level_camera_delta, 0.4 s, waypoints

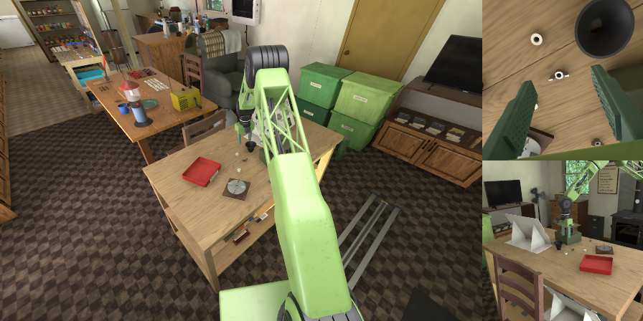R 22 763 996, 0 100 0, 88 0 47, 62. Base. Head -8 43. Camera 892, 0 68 73, 100 0 0

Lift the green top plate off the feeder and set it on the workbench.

R598436479499500500500 B500500500 E499500
